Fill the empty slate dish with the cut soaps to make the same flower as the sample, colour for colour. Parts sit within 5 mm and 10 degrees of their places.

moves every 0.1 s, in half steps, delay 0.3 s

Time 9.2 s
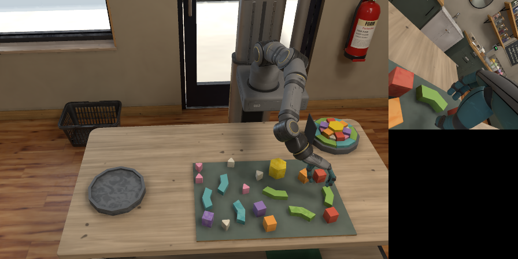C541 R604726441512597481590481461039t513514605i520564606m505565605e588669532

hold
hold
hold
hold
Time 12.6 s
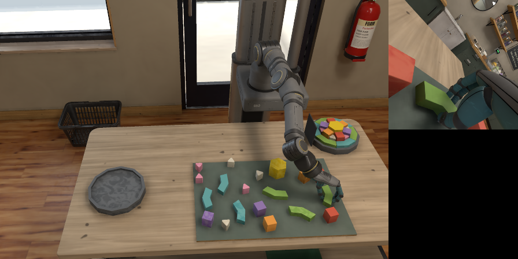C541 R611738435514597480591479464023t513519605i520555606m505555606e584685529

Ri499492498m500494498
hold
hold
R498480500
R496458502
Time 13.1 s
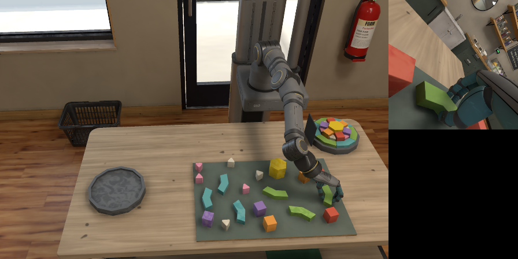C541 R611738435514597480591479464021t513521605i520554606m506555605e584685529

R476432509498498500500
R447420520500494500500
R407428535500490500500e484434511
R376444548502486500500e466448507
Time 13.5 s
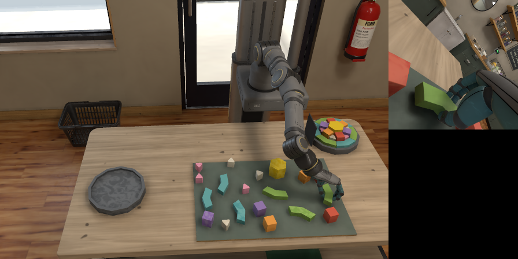C541 R611734435514597479591479464021t513521605i520554606m506555605e584684529

R360462553502484500500
R362476553502482500500
R378486546502486500500
R399492538502488500500
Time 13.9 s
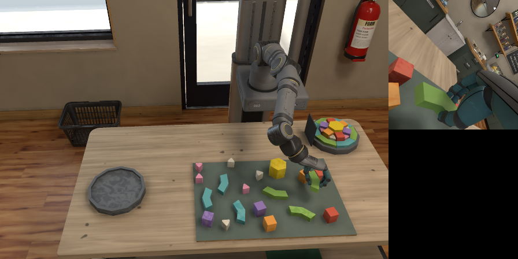C541 R593723442515597480593479470021t513521605i520554606m506555605e580671531

R427500529
R449506520
R474506511502498500500
R488504506
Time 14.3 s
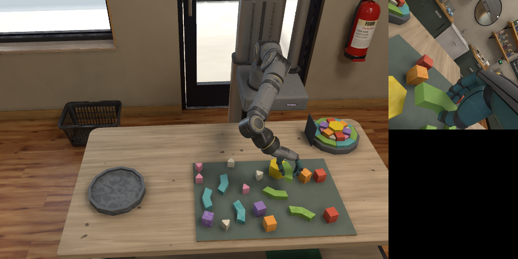C541 R576721449517597482595479477021t513521605i520554606m506555605e573670532

hold
Rt502514496m499495498
hold
hold
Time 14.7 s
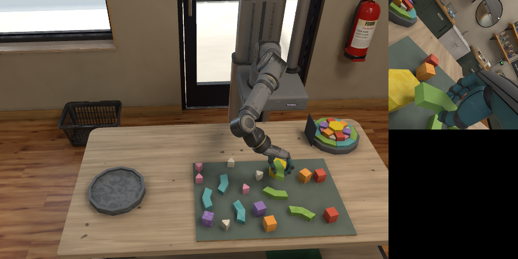C541 R571722451517597483595479478021t513521605i520554606m506555605e570670532

B500498500
B500492500
B500484500
R496498500500500500500 B500474500
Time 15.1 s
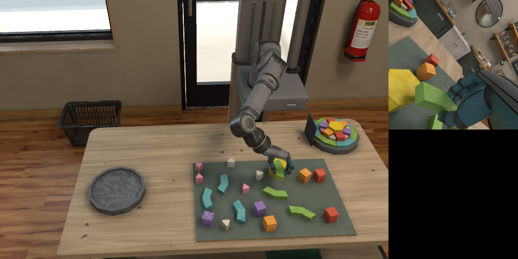C541 R571722451517597483595480478021t513521605i520554606m505555605e570670532

B500466500
B501458500
B501450500
B500443500
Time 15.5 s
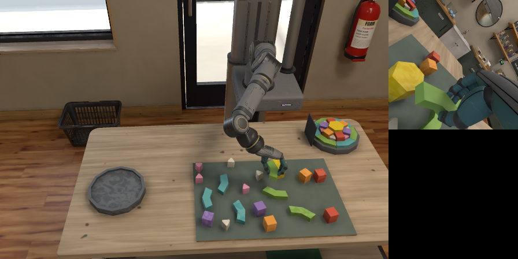C541 R564722450517597483595480478021t513521605i520554606m505555605e564670531

B500438500
B500434500
B501430500
B501427500
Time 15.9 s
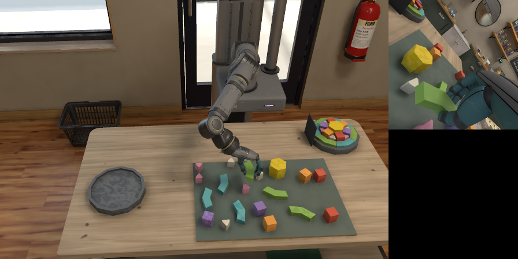C541 R543722449517597483595480478021t513521605i520554606m505555605e545670531

B501425500
B500425500
B500426500
B500428500
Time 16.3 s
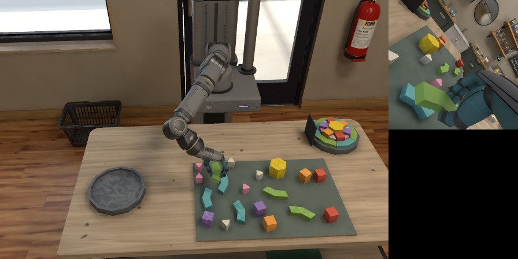C541 R514722448517597483595480478021t513521605i520554606m505555605e517670529

B500430500
B500435500
B500440500
B501447500
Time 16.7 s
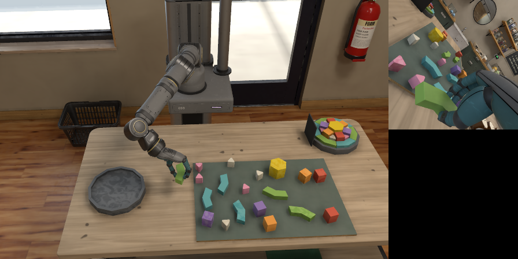C541 R480722447517597483595480478021t513521605i520554606m505555605e479670528

B501453500
B500461500
B500469500
B500478500
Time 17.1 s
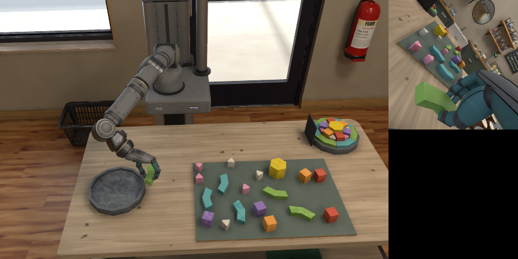C541 R460722446517597483595480478021t513521605i520554606m505555605e461670527

B500487500
hold
hold
hold
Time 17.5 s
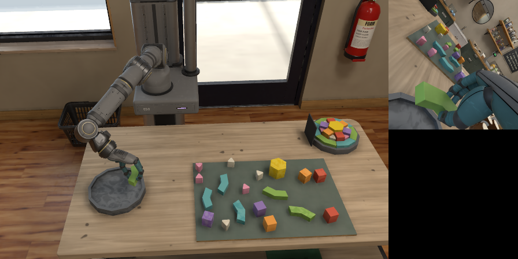C541 R448722445517597483595480478021t513521605i520554606m505555605e448670527

hold
hold
R504520500
R508542498
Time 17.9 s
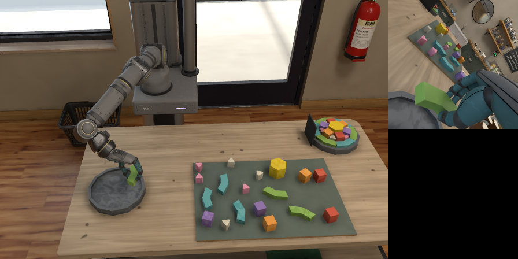C541 R448722445517597483595480478021t513521605i520554606m505555605e447670527

R508558498
R504554498
R500536500
hold
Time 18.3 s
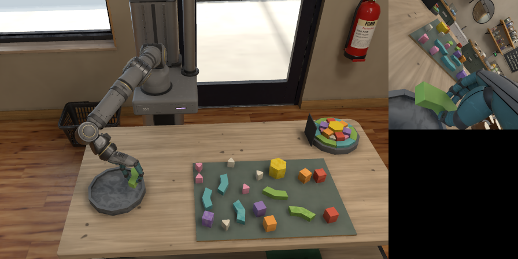C541 R449726445517597483595480478021t513521605i520554606m505555605e447671526

hold
hold
hold
R500498498
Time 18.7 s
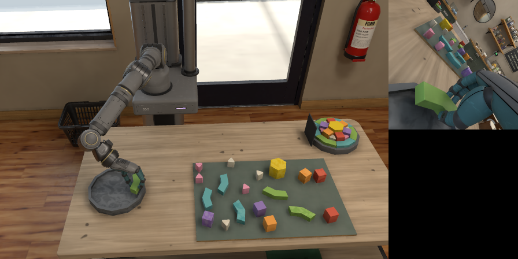C541 R449732445517597483595480478021t513521605i520554606m505555605e447674525

R498500494504500502500
R498504492
R498506494
R498508498502500500500
R500510500
R500510500
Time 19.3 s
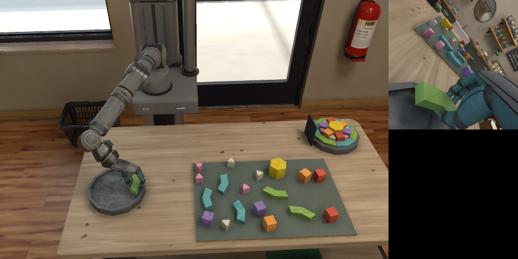C541 R449732444516597484596481477021t513521605i520554606m505555605e446676525

R502508500
R504506500
R504506500
R504506500
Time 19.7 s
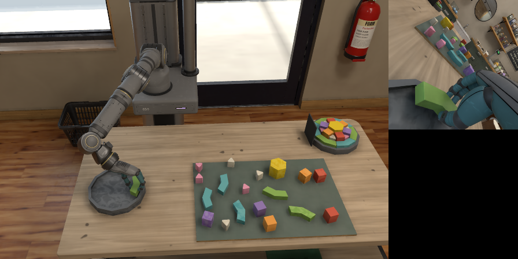C541 R449734444516598485596481477021t513521605i520554606m505555605e445678525

hold
hold
hold
Rt501510497i499494498m500497499
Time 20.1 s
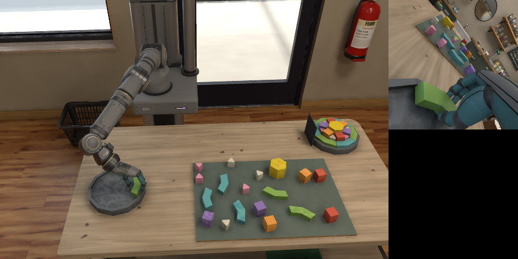C541 R450735444516598485596481477021t513521605i520554606m505555605e445678525

Rt500504500i500498500m500499500
Rt500499500i500501500m500501500
Rt500499500i500502500
Rt500498500i500502500m500502500
R500496500t500498500i500503500m500503500
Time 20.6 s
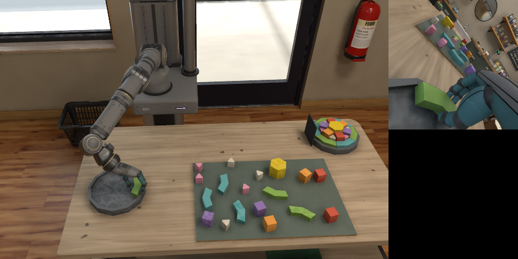C541 R450735444516598485596481477023t513520605i520555606m505555605e445678525

R500480500t500495500i500507500m500506500
R508464500t500494500i500509500m500508500
R536454503502502500500t500496500
R574458505504504502500i500503500
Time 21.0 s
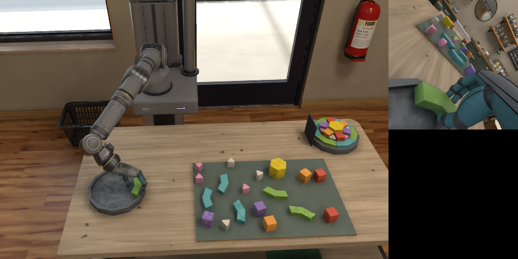C541 R450735444516598485596481477027t512518605i520557606m505558605e445678525

R614468506506508504500e588440515
R642482507508512504500e601446520
R656492507510514504500e603458526
R662496508510516506500e595468527
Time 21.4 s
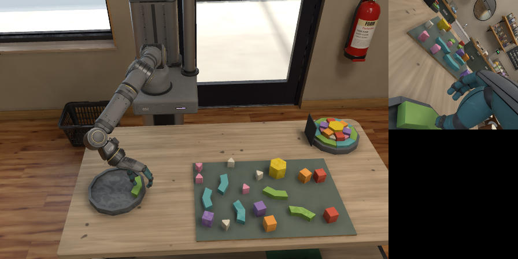C541 R457729444515598486595482476039t512513605i520565606m505565605e449673526

R662500508510516506500e587482527
R660500508510516506500e579494525
R650500507510514504500e569506520
R638500507510512504500e557516516
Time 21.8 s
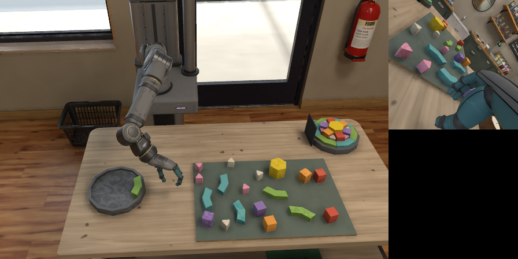C541 R483727446511599490593486467039t512513605i520565606m505565605e466665529

R616500506506510502500e546518510
R596500505504506502500e536520509
R572498503502504500500
R552498502
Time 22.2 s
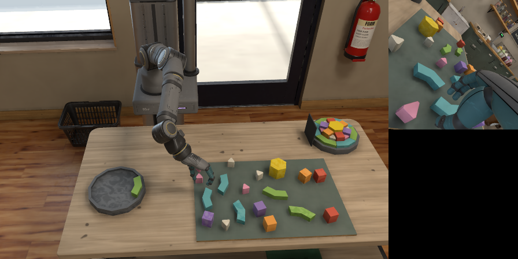C541 R508727447507600496591492459039t512513605i520565606m505565605e478665533

R530500501
hold
hold
hold
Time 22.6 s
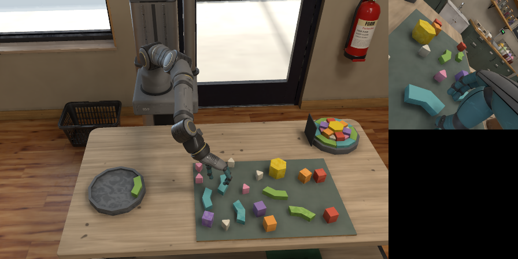C541 R520727448506600497590493457039t512513605i520565606m505565605e483668534

R498498500
hold
R502502502
R510512506
R514528508500502500500
R512542506
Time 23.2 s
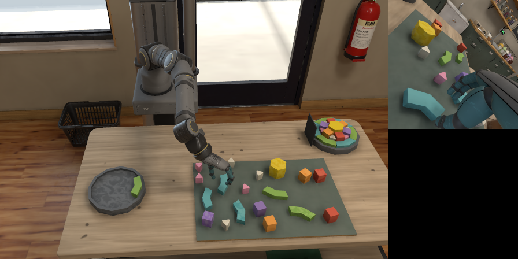C541 R521728448507600497590493457039t512513605i520565606m505565605e484669534

R506546504
R502542502
R500528502
R500516500
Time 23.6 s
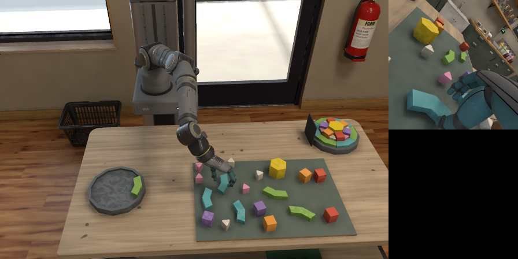C541 R523733449506600497589493456039t512513605i520565606m505565605e485670534

R498504500
hold
hold
hold
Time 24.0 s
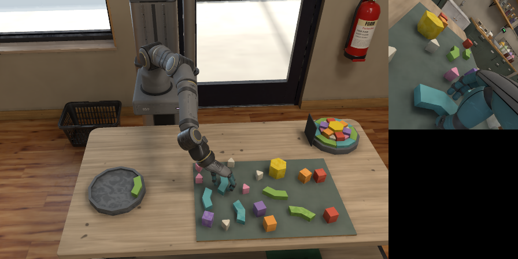C541 R524738449506600497589493456039t512513605i520565606m505565605e485672534

Rt500505500i500495500m500497500
Rt500507500i500493500m500495500
Rm500495500
Rt500506500i500493500m500495500
Rt500506500i500493500m500495500
Ri500492500m500495500
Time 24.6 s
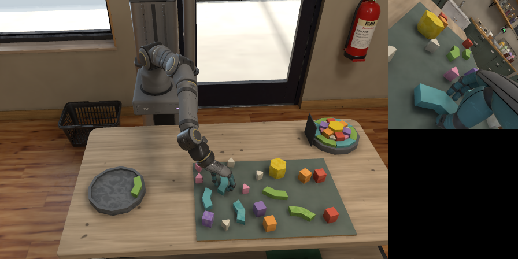C541 R523737449506600497589493456033t512517605i520561606m505563605e485672534

Rt500500499i500498499m500495500
Rt500503499i500496499m500499500
Rt501509498i499494498m500499499
Rt502514497i499492498m500497498
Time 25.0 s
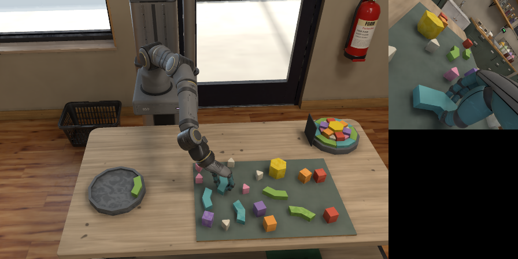C541 R523737449506600497589493456023t512521605i520555607m505557605e485672534

Rt502517496i498491498m500495498
hold
Rt502515496
Ri499490497
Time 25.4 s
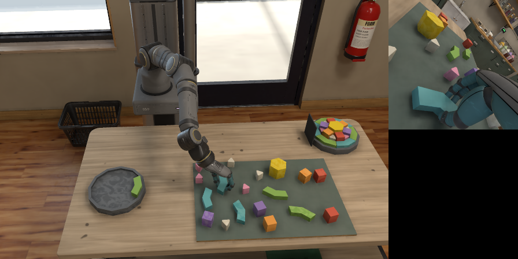C541 R523738449506600497589493456021t512522605i520554606m506556605e485672534

hold
hold
R498478500
R494458498
R466440493500508500500
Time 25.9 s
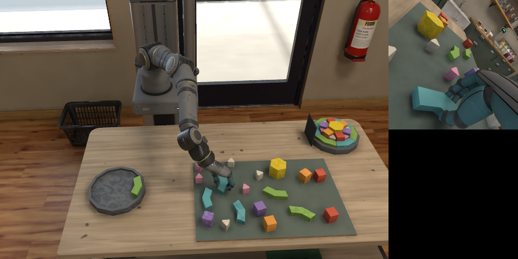C541 R523737449506600497589493456020t512522605i521554606m506556605e485672534

R428440486500516500500
R385452476500528498500e478456507
R355468469500538498500
R337484466502548498500
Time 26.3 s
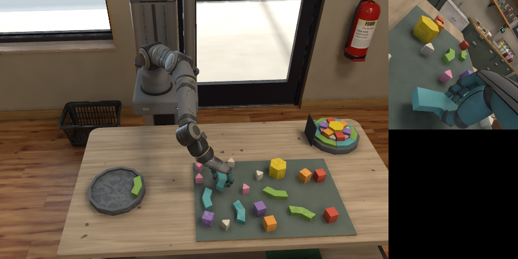C541 R519730448506600497588493453020t512522605i521554606m506556605e484667535

R331492464500554498500
R329498466500558500500
R329500464500560500500e466492491
R331500464500560500500e467504485
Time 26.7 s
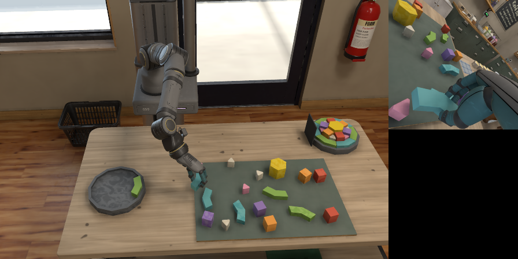C541 R498726443507600496576492435020t512522605i521554606m506556605e480662535

R331498464500558500500e463512481
R339500466498552500500t504514496e457518478
R351500471498544500500e453522478
R373504474498534500500
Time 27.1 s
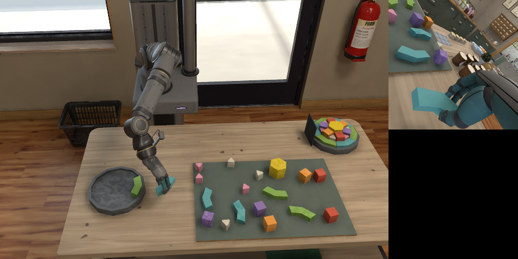C541 R466726436505600493546492412020t512522605i521554606m506556605e472661533

R395506478500526500500
R424512485500516500500
R452516490500510500500
R476514495
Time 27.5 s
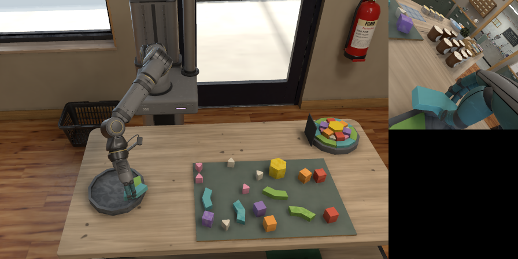C541 R445726432504600492527491404021t513522605i521554606m506555605e466664530

R490508498498502500500
hold
hold
hold
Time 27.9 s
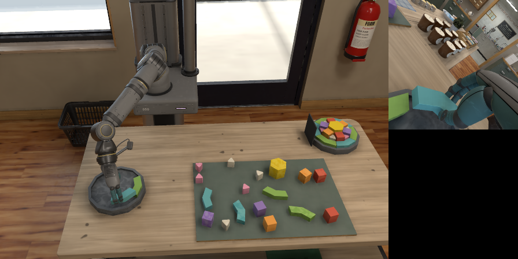C541 R437729430504600492521491403021t513522605i521554606m506555605e460667527

hold
R498500500500498498500
R498502502502496496500
R498506502
R500510502
R502514502
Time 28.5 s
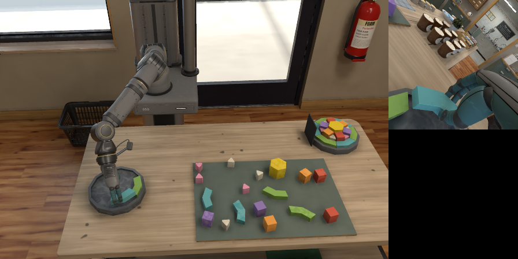C541 R437729430504600491521491403021t513522605i521554606m506555605e460667527

R500514502
R500514500
R500512500
R500512500t501515496
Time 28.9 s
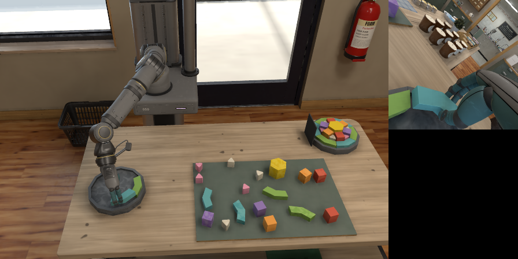C541 R437731430505600492522491403021t513522605i521554606m506555605e459668527

R500512500
R500510498
R502510496
hold
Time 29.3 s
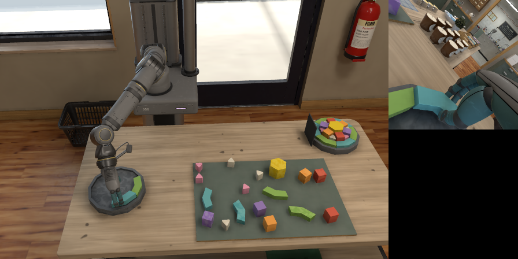C541 R437733430505600492522491403020t513522605i521554606m506555605e459669527

hold
R500502500
hold
hold
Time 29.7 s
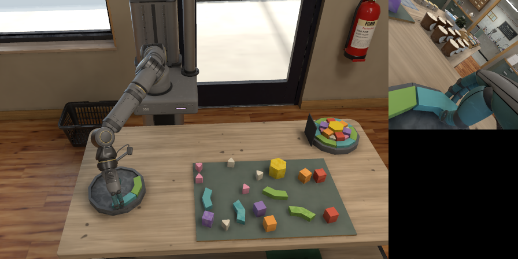C541 R437735430505600492522491403020t512522605i521554606m506555605e459670526

hold
Rt502510498i498494498m500497499
Rt500502500i500498500m500499500
Rt500499500i500501500m500501500
Rt500499500i500501500m500502500
Rt500498500i500502500m500502500
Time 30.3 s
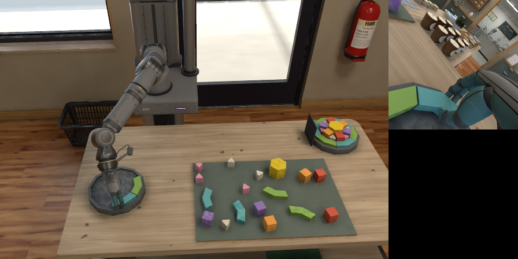C541 R437735430505600492522491403022t512521605i521555606m506556605e459670526

R500496500t500498500i500503500m500503500
R502478500500502500500t500493499i500509499m500506500
R510458500500508498500t501493500i499510499m500507500
R536452497504532492500t501495500i499507499
R562456496509556484500e575482519
R580470495511576478500
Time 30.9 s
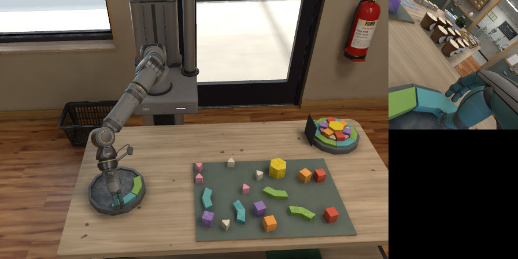C541 R438734430505600492522491403032t512517605i521560606m506561605e459670526

R582480495509586474500
R578490497505590472500t500501500
R576496497501590472500
R576498499497590472500i500499500
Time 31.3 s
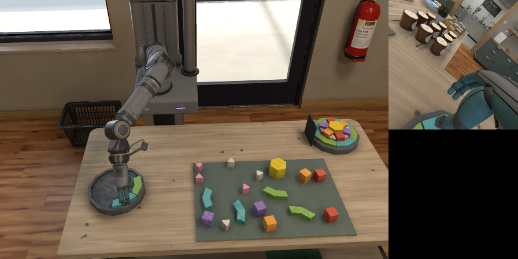C541 R448727429512599494490496401040t513513605i520565605m506565605e469667529

R576500499493590474500e571556522
R580498499491586476500e561562522
R582498499489580478500
R574500501489564482500
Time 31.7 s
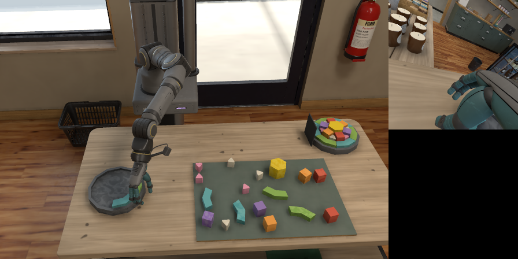C541 R461726429523596486442502419039t513514605i520565605m506565605e482671533

R558502500490546488500
R534502501494526494500
hold
R504498500
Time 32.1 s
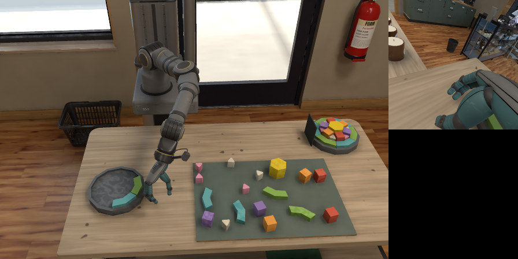C541 R474726428525592470413507451039t513514605i520565605m506565605e491680535

hold
hold
hold
B500503500
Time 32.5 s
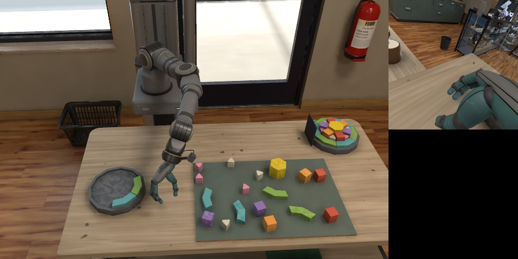C541 R477726428524591466410508458039t513514605i520565605m506565605e492683536

B500512500
B500526500
B500539501
B500551501
B500559501
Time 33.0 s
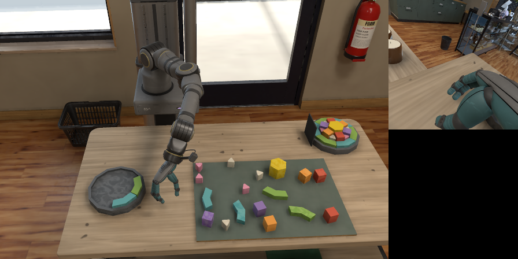C541 R480726428524591466410508458039t513514605i520565605m506565605e494682536

B500564500
B501566501
B501565501
B500560501
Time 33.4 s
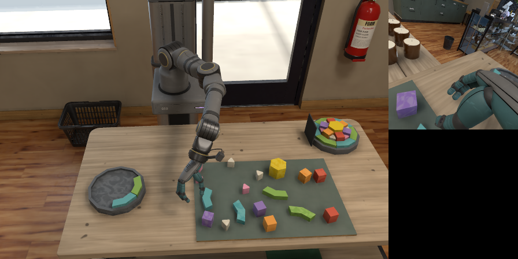C541 R502726429524591466410508457039t513514605i520565605m506565605e513682537

B500551500
B500540500
B500528500
B500514501
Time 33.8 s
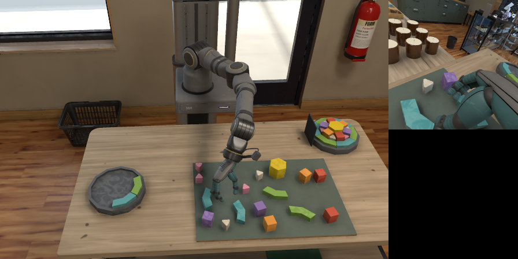C541 R528726430524591466410508457039t513514605i520565605m506565605e539682537

hold
hold
hold
hold
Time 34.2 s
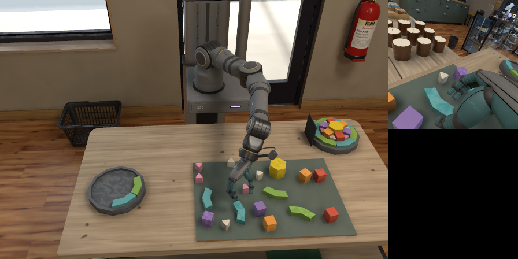C541 R538726430524591466410508457039t513514605i520565605m506565605e552682538

hold
hold
R488510492
R481522483
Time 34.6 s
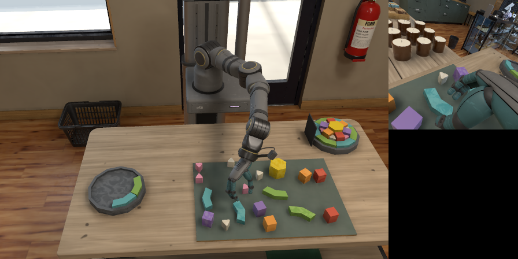C541 R538726430524591466410508457039t513514605i520565605m506565605e552682538

R479542481500502500500
R485556485
R492556494
R496546498
R498528500
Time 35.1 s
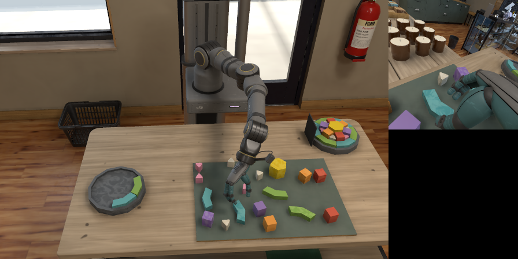C541 R536729428524591466410508457039t513514605i520565605m506565605e549684536

hold
hold
hold
hold
